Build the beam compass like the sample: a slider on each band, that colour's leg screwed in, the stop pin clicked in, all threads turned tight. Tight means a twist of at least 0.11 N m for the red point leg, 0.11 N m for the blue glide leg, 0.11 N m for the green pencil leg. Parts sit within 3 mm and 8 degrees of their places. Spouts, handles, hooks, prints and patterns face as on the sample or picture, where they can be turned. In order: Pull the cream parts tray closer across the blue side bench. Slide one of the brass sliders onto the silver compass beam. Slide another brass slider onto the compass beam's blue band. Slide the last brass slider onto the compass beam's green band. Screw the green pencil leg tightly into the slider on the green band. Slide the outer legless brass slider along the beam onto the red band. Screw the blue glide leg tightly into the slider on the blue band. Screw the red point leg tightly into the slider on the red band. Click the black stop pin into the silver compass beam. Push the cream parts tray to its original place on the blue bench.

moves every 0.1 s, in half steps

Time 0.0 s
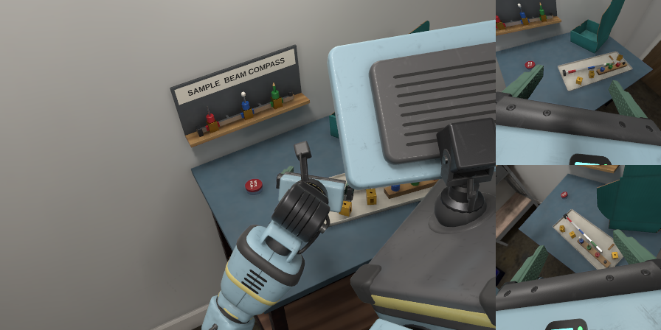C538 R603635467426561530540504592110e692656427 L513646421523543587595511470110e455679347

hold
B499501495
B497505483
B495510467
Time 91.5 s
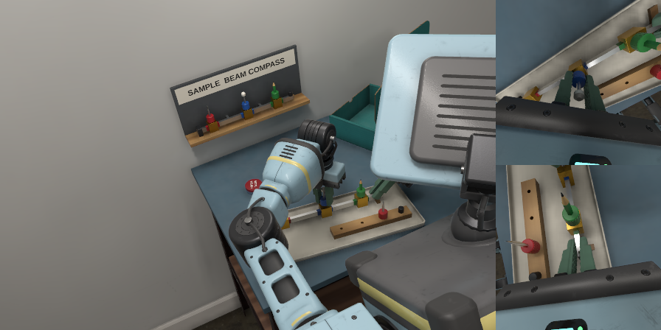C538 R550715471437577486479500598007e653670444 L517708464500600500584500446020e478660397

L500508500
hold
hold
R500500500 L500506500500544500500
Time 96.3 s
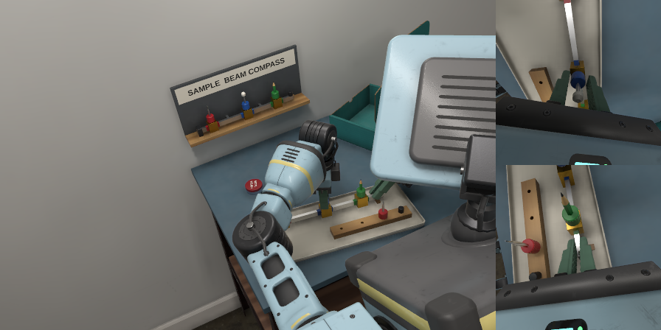C538 R550715471437577486479500598007e653670444 L517709464499600500505500600029e479664397

L500500500498392499500
L498500499498392499500
L500500500498406499490
L500500500500482500500
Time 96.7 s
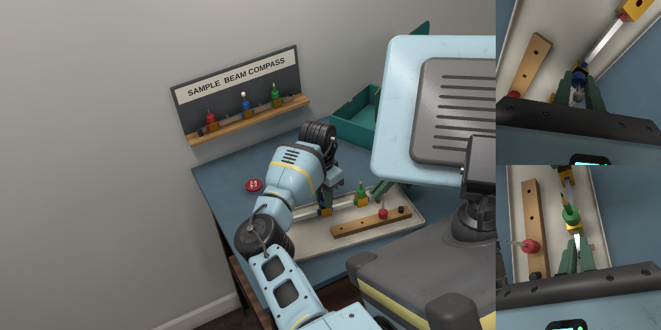C538 R550715471437577486479500598007e653670444 L517709464500600500441500580022e480666397

L500500500502564501500
L500500500502602501500
L500500500500606500497
L500500500500608500500
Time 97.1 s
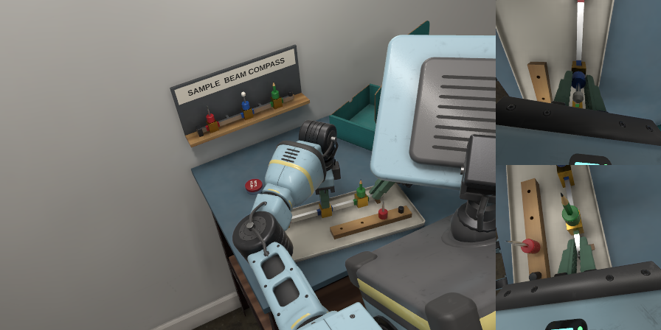C538 R550715471437577486479500598007e653670444 L517709464500600500509500600021e480664397

L500500500503608500500
L499500502503608500500
L499500502503608500500
L500500500503608500500
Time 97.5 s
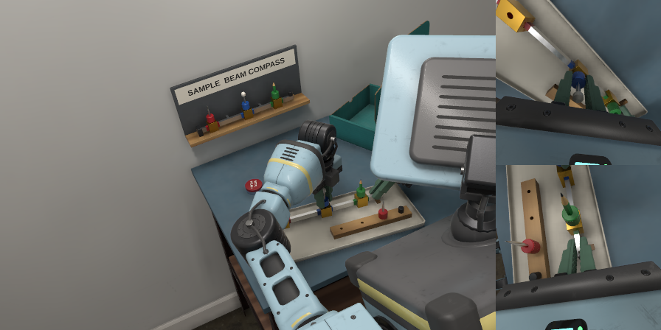C538 R550715471437577487479500598007e653670444 L517709464500600500579500561021e479662397

L500500500503608500500
L500500500502606501500
L500500500502608501500
L500500500503608500500
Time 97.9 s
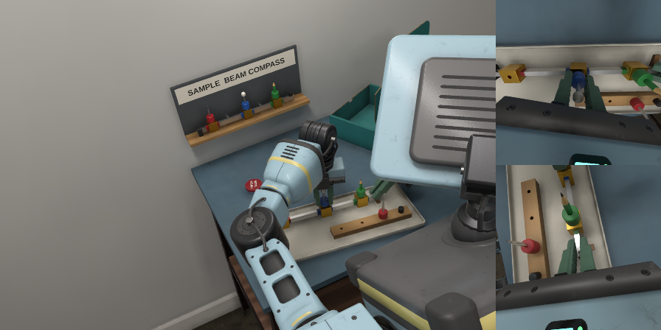C538 R550715471437576487479500598007e653670444 L517709464500600500599500486021e478661397

L500500500501608498500
L500500500501608498500
L500500500503608500500
L500500500503608500500
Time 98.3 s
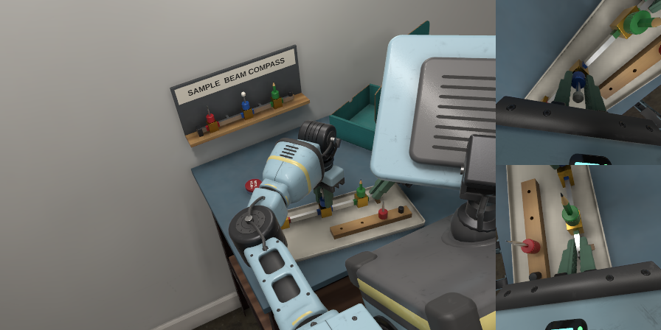C538 R550715471437576487479500598007e653670444 L517709464500600500557500418021e478660397

L500500500501608498500
L500500500500608500500
L500500500500608500500
L500500500501606498500
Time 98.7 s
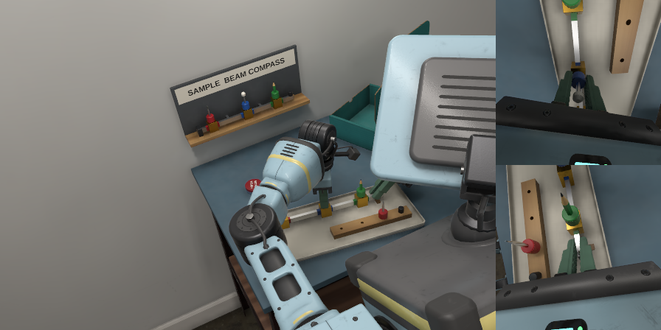C538 R550715471437576487479500598007e653670444 L517709464500600500481500402021e478658397

L500500500501608498500
L500500500501608498500
L500500500500608500500
L498500499502608501500
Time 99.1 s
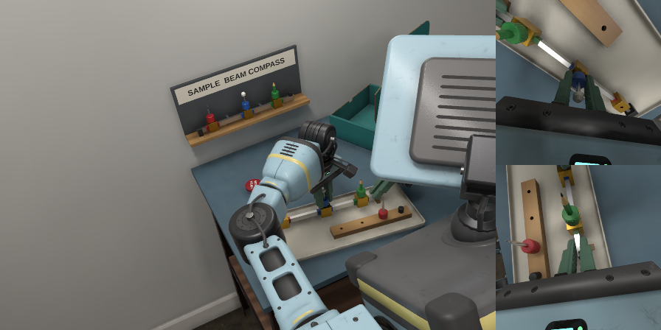C538 R550715471437577487479500598007e653670444 L517709464500600500416500446021e478658397

L498500499502608501500
L498500499500608500500
L500500500500600500500
L500500500500562500500
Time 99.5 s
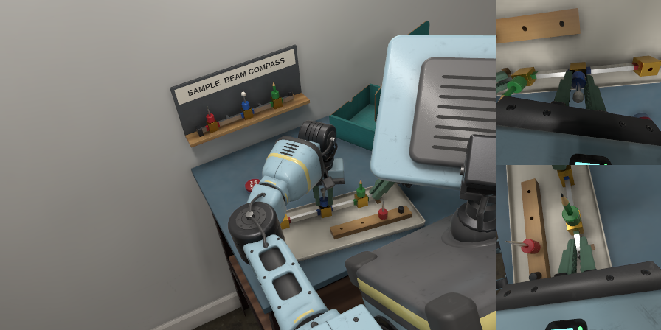C538 R550715471437577486479500598007e653670444 L516709464500600500402500518021e478657397

L500500500500522500500
hold
hold
L500500500500454500508
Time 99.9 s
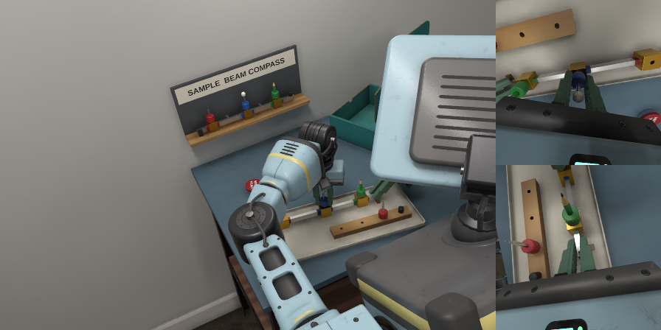C538 R550715471437577487479500598007e653670444 L516709464500600500402500518024e478657397

L500500500498410499500
L500500500498394499500
L500500500498392499500
L500500500498392499500
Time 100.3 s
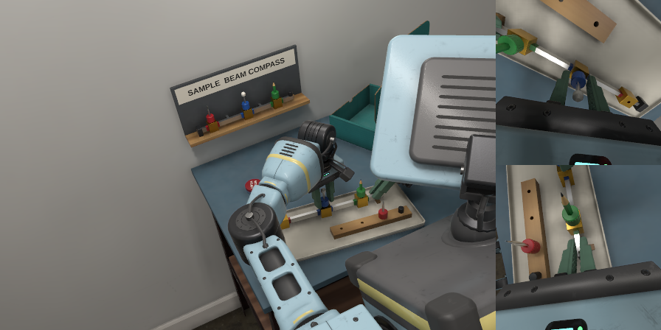C538 R550715471437577486479500598007e653670444 L516709464500600500418500443029e478658397

L500500500497392500500
L500500500497394500500
L500500500500394500500
L498500499500392500500
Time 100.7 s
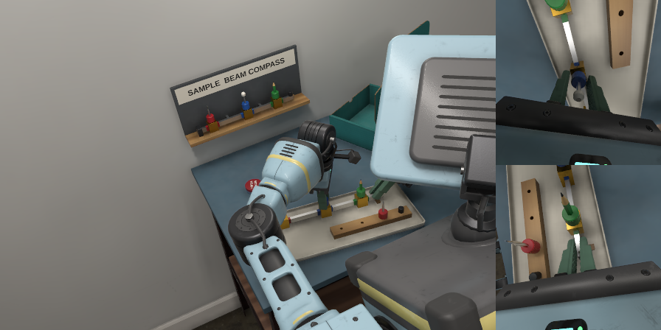C538 R550715471437577486479500598007e653670444 L516709464500600500484500401029e478658397

L500500500498392499500
L500500500497392500500
L500500500497392500500e504510501
L500500500498392499500
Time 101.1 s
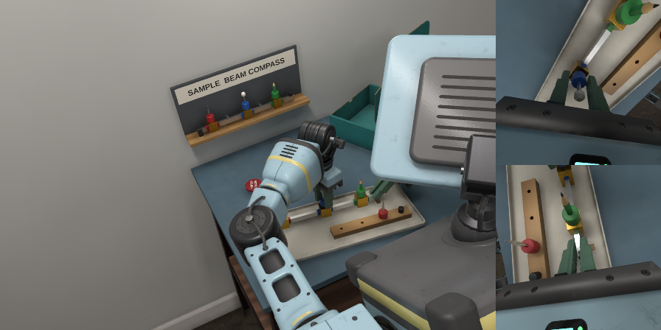C538 R550715471437577486479500598007e653670444 L516709464500600500561500421029e478659397

L500502500500394500500
L500500500499392502500
L500500500497394500500
L500500500498392499500
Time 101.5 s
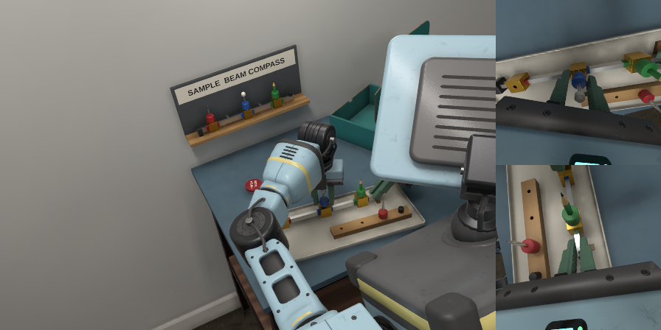C538 R550715471437577486479500598007e653670444 L516709464500600500599500490029e478661397

L500500500500392500500
L500500500500394500500
L500500500497392500500
L500500500497392500500
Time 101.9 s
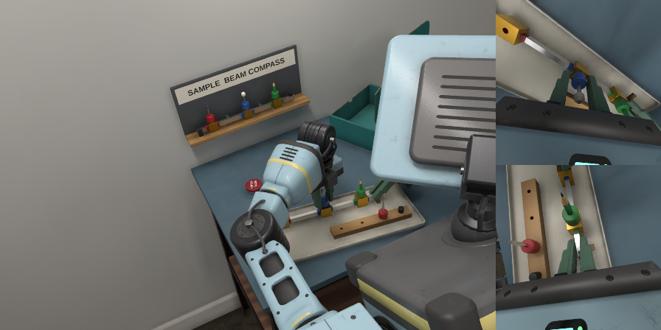C538 R550715471437577486479500598007e653670444 L516709464500600500576500565029e478662397

L500500500498392499500
L501500498500392500500
L498500499499394502500
L500500500497392500500e507512501
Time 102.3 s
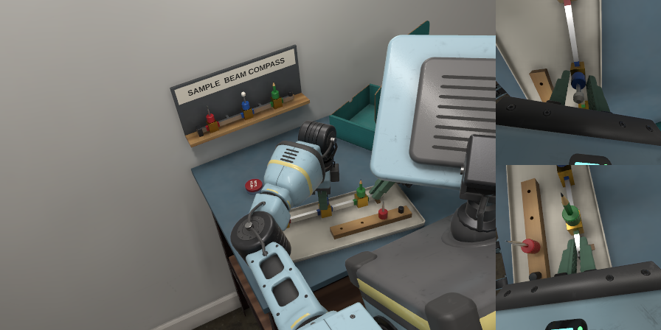C538 R550715471437577486479500598007e653670444 L516709464499600500506500600029e479664397

L500500500498392499500
L500502500498392499500
L500500500498408499490
L500500500499482502500
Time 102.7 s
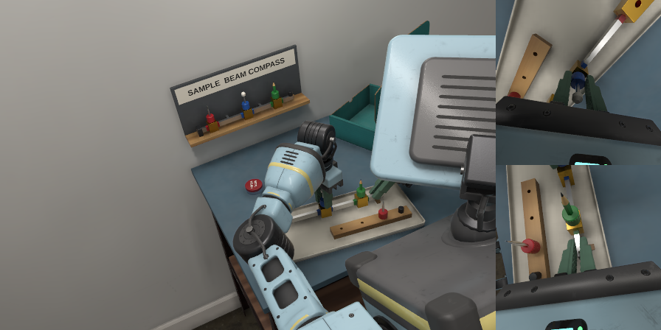C538 R550715471437577487479500598007e653670444 L516709464500600500442500581022e480666397

L500500500502562501500
L500500500502600501500
L500500500500608500500
L500500500500608500497
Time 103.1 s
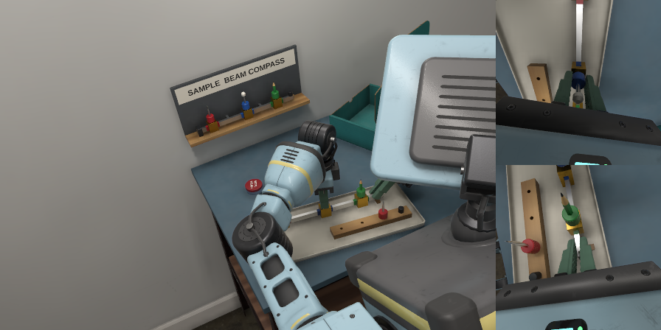C538 R550715471437577487479500598007e653670444 L516709464500600500510500599021e479664397

L500500500503608500500
L500500500503608500500
L500500500502608501500
L500500500502608501500
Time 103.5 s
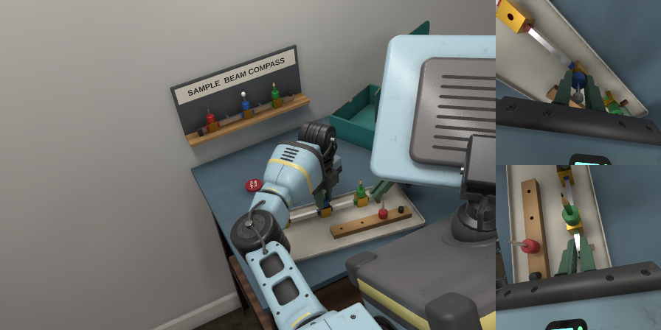C538 R550715471437577487479500598007e653670444 L516709464499600500579500561021e479663397

L500500500501608498500
L500500500501608498500
L500500500503608500500
L500500500503608500500
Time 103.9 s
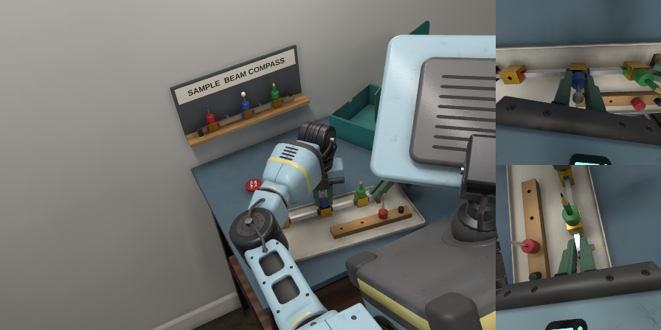C538 R550715471437576486479500598007e653670444 L516709464500600500599500485021e478661397

L500500500503608500500
L500500500502608501500
L500500500502608501500
L498500499501608498500
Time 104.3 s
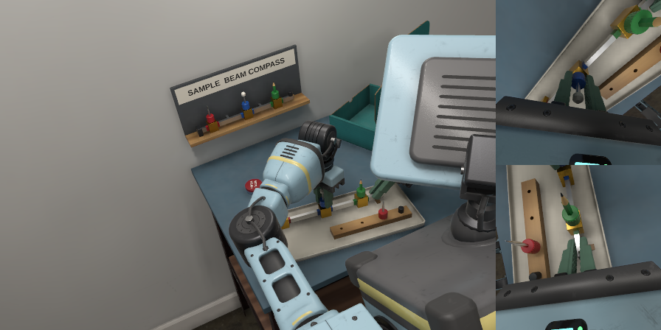C538 R550715471437576486479500598007e653670444 L516709464500600500557500418021e478660397

L498500499501608498500
L498500499501608498500
L499500502502608501500
L499500502502608501500
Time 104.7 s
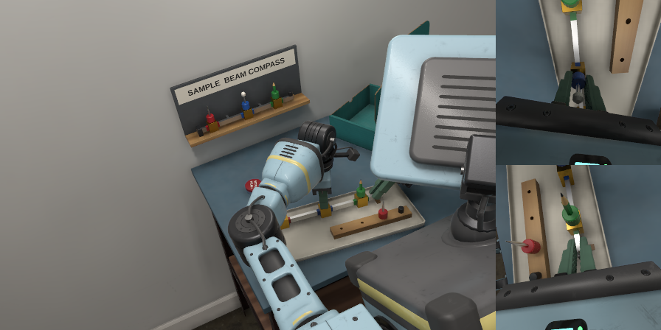C538 R550715471437577487479500598007e653670444 L516709464500600500480500402021e478659397

L497500500500608500500
L498500499500608500500
L498500499502608501500
L498500499501608498500
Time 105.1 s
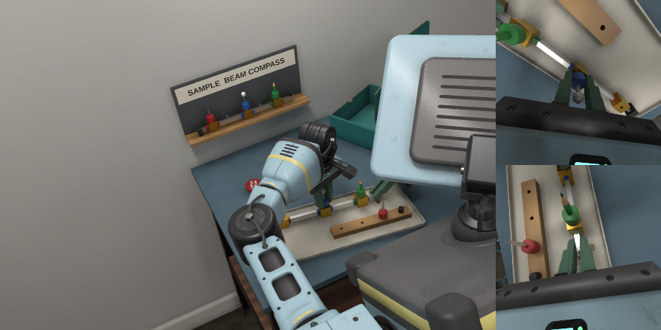C538 R550715471437576487479500598007e653670444 L516709464500600500415500447021e477658397

L499500502500608500500
L499500502502606501500
L500500500502600501500
L500500500500564500500
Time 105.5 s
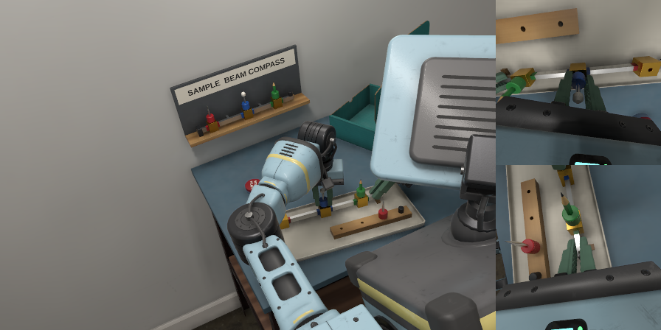C538 R550715471437577487479500598007e653670444 L516709464500600500402500519021e477657397

hold
L500500500500504500500
hold
hold
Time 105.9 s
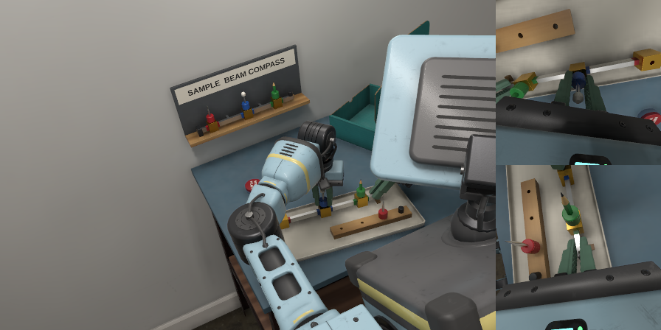C538 R550715471437577487479500598007e653670444 L516709464500600500403500523021e477657397

L500500500500454500508
L500500500498408499500
L500500500498392499500
L500500500498394499500
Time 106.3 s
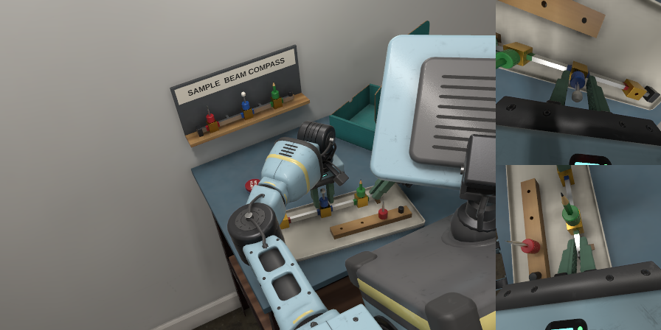C538 R550715471437577487479500598007e653670444 L516709464500600500408500460029e477658397

L500498500498394499500
L500500500497394500500
L500500500497392500500
L500500500500392500500
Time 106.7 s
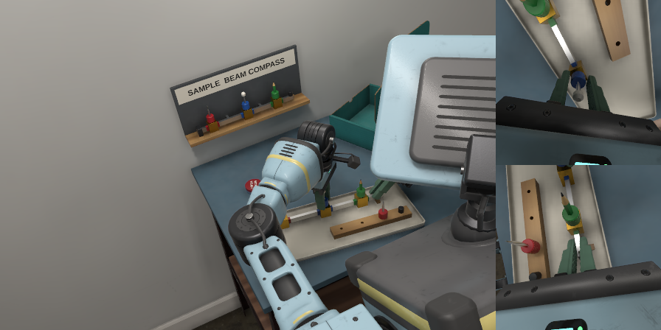C538 R550715471437577487479500598007e653670444 L516709464500600500465500406029e478658397

L498500499500390500500
L500500500498392499500
L500500500497394500500
L501500498497394500500
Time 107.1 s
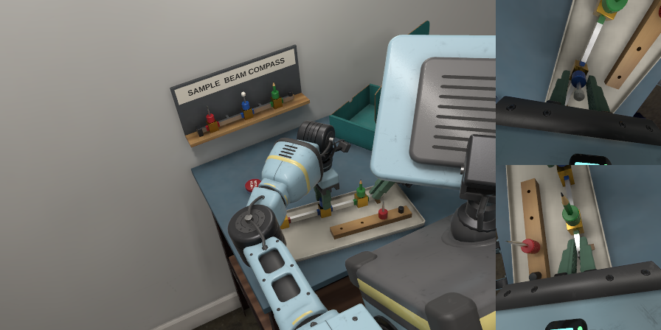C538 R550715471437577487479500598007e653670444 L516709464500600500544500410029e478659397

L501500498498392499500
L500500500500392500500e500516497
L499500502499392502500
L500502500498394499500
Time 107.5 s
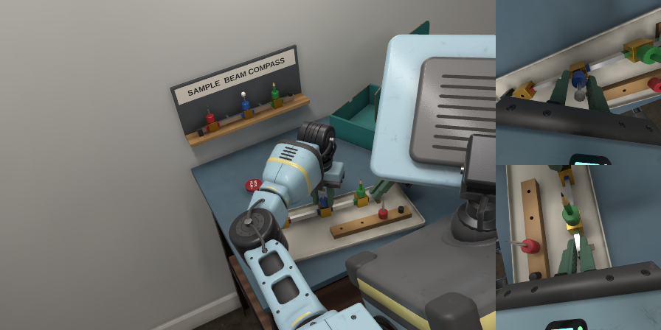C538 R550715471437577487479500598007e653670444 L516709464500600500595500470029e478661397

L500502500498394499500
L500500500499392502500
L500498500499392502500
L500500500498392499500
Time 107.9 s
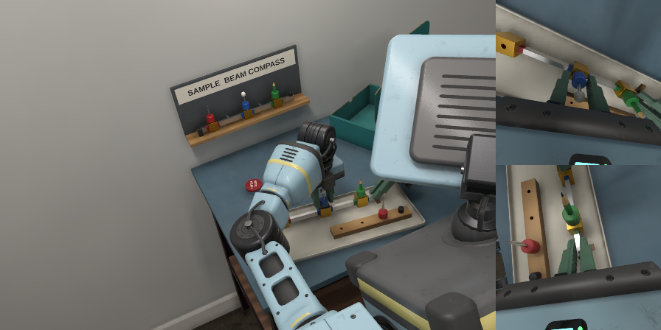C538 R550715471437577487479500598007e653670444 L516709464500600500588500548029e478662397

L500500500498392499500
L500500500497392500500
L500500500497394500500
L500500500500392500500
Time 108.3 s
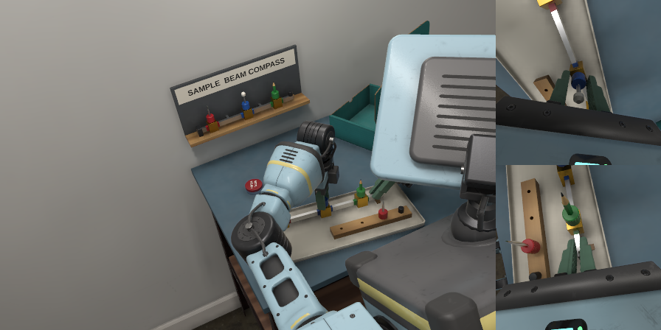C538 R550715471437577487479500598007e653670444 L516709464500600500526500597029e479664397

L500500500500392500500
L500500500497392500500
L501502498497392500500
L500502500500406500490
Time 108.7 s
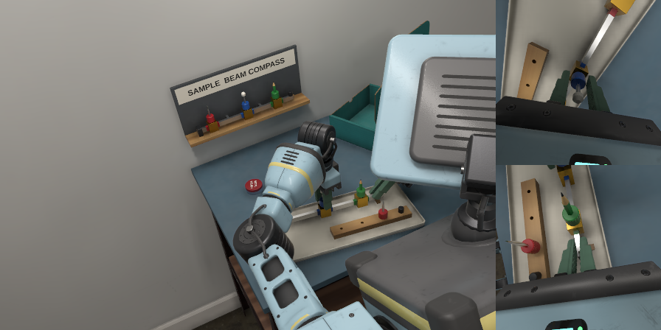C538 R550715471437577487479500598007e653670444 L516709464500600500448500586029e480666397

L500500500500482500500
L500498500500564500500
L500500500500602500500
L500500500503606500500
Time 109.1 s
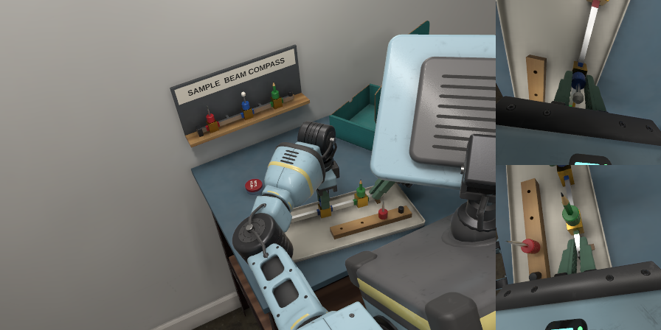C538 R550715471437577487479500598007e653670444 L516709464500600500490500600021e479665397

L500498500503606500497
L500498500502608501500
L500498500502608501500
L500498500500608500500
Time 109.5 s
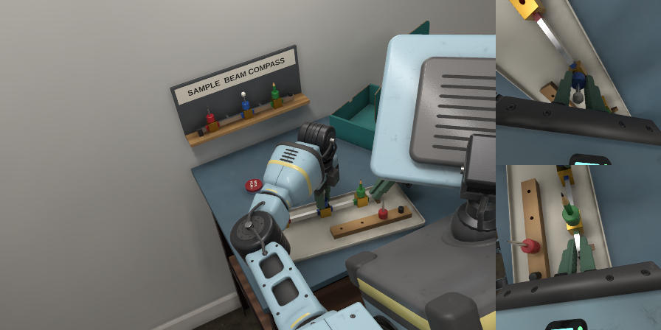C538 R550715471437577486479500598007e653670444 L516709464500600500565500576021e478663396

L500498500500608500500
L500498500503608500500
L500498500503608500500
L500498500503608500500
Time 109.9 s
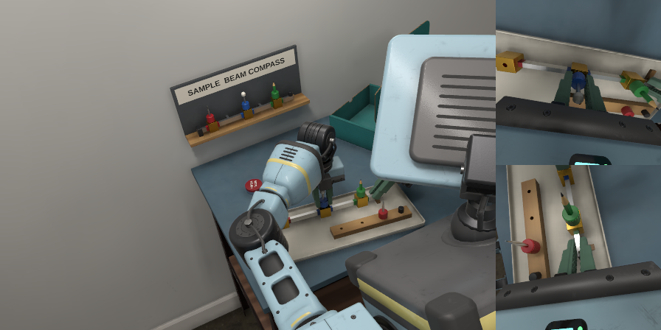C538 R550715471437576486479500598007e653670444 L516709464500600500600500505021e478662397

L500500500503608500500
L500498500500608500500
L500500500500608500500
L500500500503608500500
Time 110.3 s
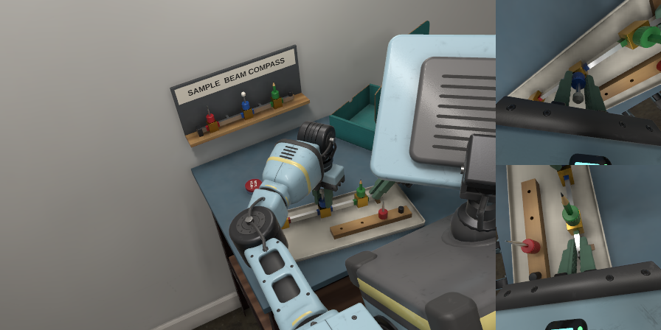C538 R550715471437576486479500598007e653670444 L516709464500600500573500432021e478660397

L500498500503608500500
L500498500503608500500
L500498500501608498500
L500498500500610500500
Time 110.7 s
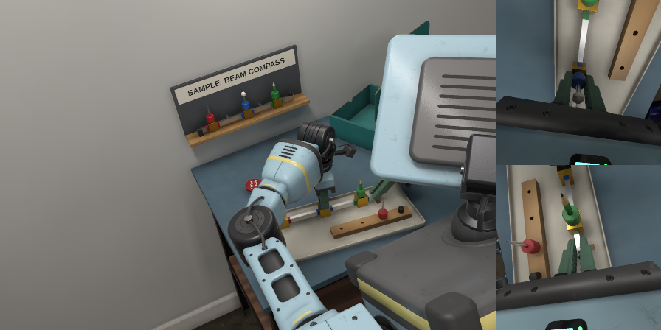C538 R550715471437577486479500598007e653670444 L516709464500600500500500400021e477659397

L502498501502608501500
L500498500503606500500
L500498500501606498500
L500498500500608500500
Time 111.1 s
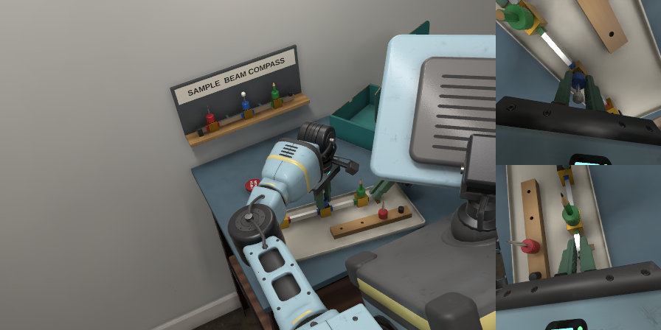C538 R550715471437577487479500598007e653670444 L516709464500600500428500431021e477658397

L500498500500608500500
L500498500501606498500
L500498500503608500500
L500498500503600500500
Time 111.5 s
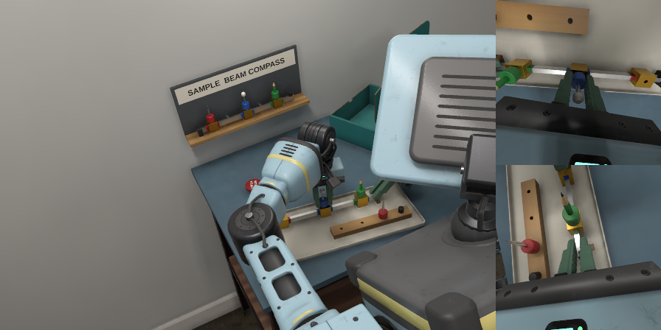C538 R550715471437577487479500598007e653670444 L516710464500600500400500504021e477657397

L500498500500562500500
L500498500500522500500
hold
hold
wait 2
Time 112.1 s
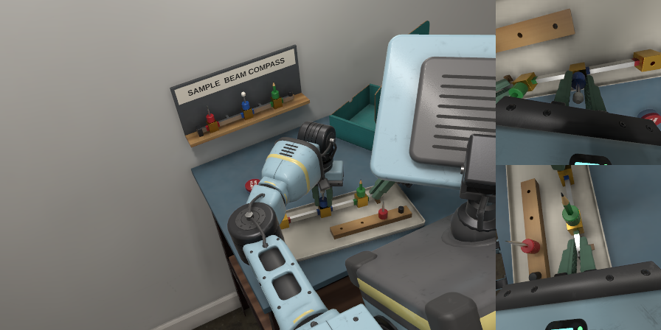C538 R550715471437577487479500598007e653670444 L516710464500600500403500523021e477657397

hold
L502496501
hold
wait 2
L500496500500456500508
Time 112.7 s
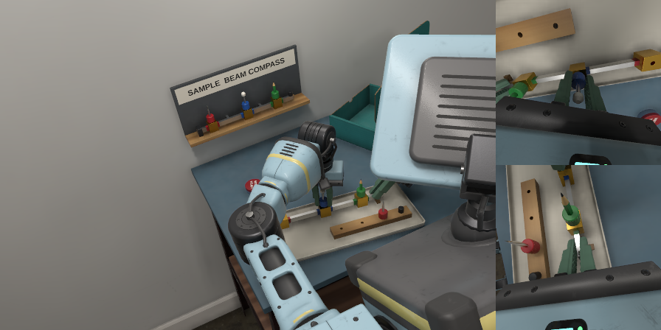C538 R550715471437577487479500598007e653670444 L516710464500600500403500523021e478657397

L500496500498410499500
L501500498498392499500
L501502498498394499500
L500500500498392499500
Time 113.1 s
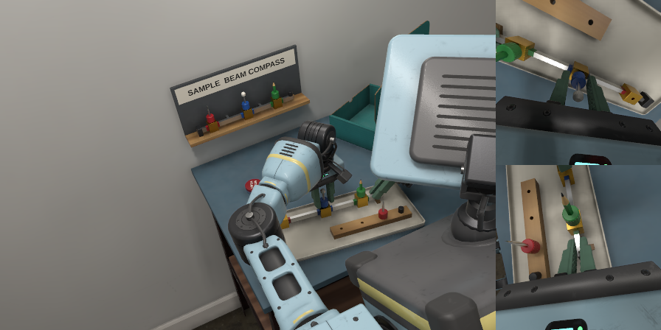C538 R550715471437577487479500598007e653670444 L516709464500600500413500451029e478658397

L498500499497392500500
L498502499497392500500
L500502500499394502500
L500500500500394500500
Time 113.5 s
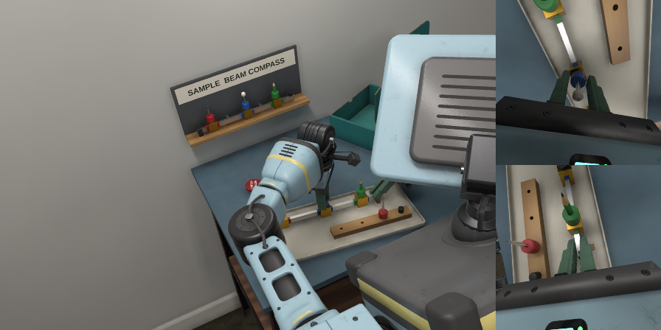C538 R550715471437577487479500598007e653670444 L516709464500600500475500403029e478658397

L500500500500394500500
L500500500498392499500
L500500500498392499500
L500500500497394500500
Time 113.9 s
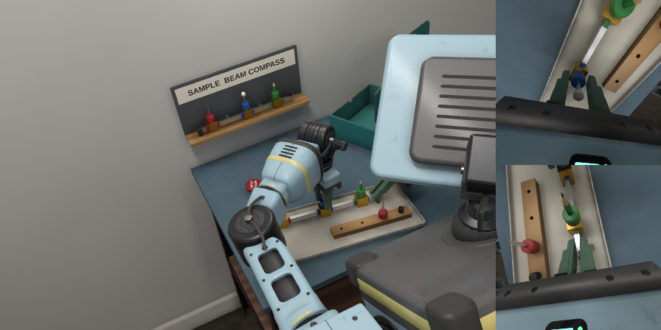C538 R550715471437577487479500598007e653670444 L516709464500600500553500415029e477659397

L500500500497392500500
L500500500500392500500e500512500
L500500500500394500500
L500500500498392499500
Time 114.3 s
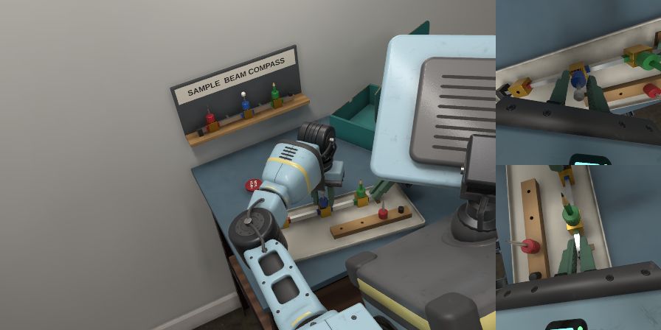C538 R550715471437577487479500598007e653670444 L516709464500600500598500479029e478661397

L500500500497392500500
L500500500497392500500
L500500500500392500500
L500500500500392500500
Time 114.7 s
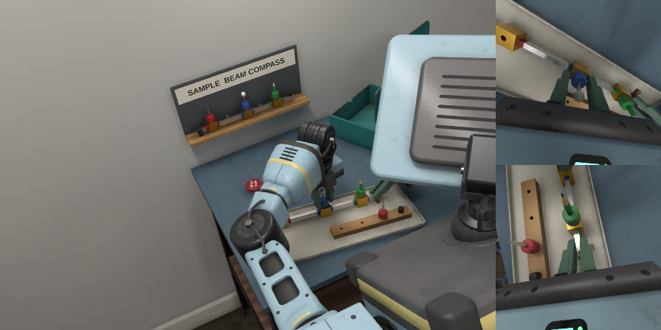C538 R550715471437577487479500598007e653670444 L516709464500600500582500557029e478662397

L500500500497392500500
L500500500497394500500
L500502500498394499500
L500502500498392499500
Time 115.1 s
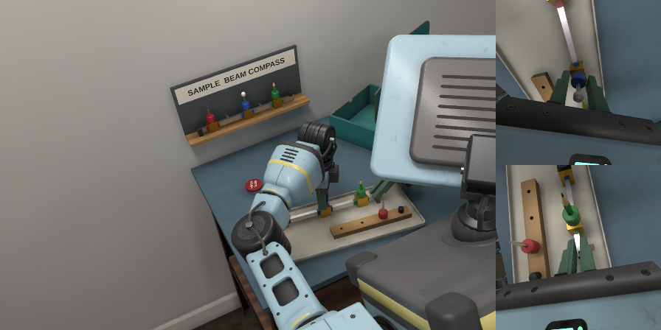C538 R550715471437577487479500598007e653670444 L516709464500600500516500599029e479664397

L500500500497392500500
L501498498499392502500
L500500500499406502490
L498500499500482500500
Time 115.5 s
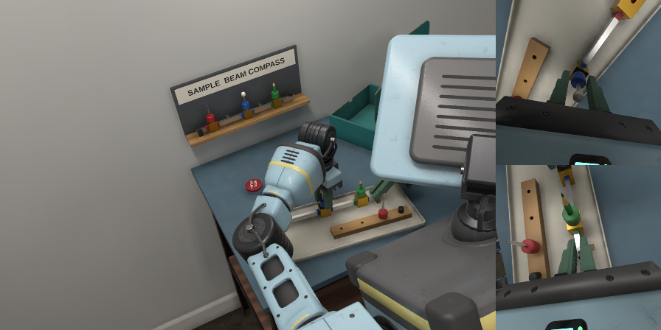C538 R550715471437577487479500598007e653670444 L516709464499600500442500582023e480665397

L500500500501564498500
L500500500501600498500
L500500500502606501500
L500500500502608501497
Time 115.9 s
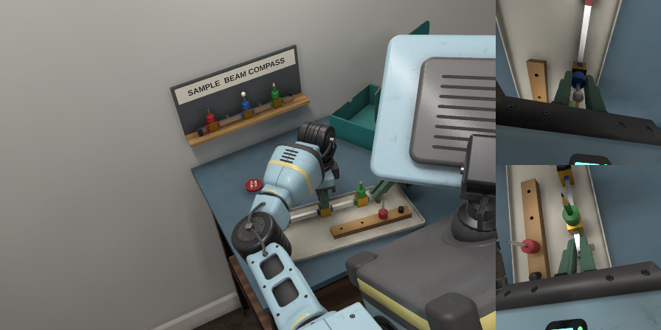C538 R550715471437577487479500598007e653670444 L516709464500600500500500600021e479664397

L500500500502608501500
L500500500501608498500
L500500500501608498500
L500500500503608500500
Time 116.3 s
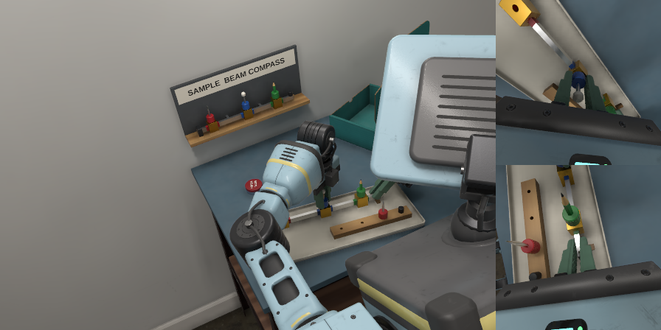C538 R550715471437577487479500598007e653670444 L516709464500600500572500569021e478662397

L501500498502610501500
L500500500502608501500
L502500501501608498500
L500500500501608498500
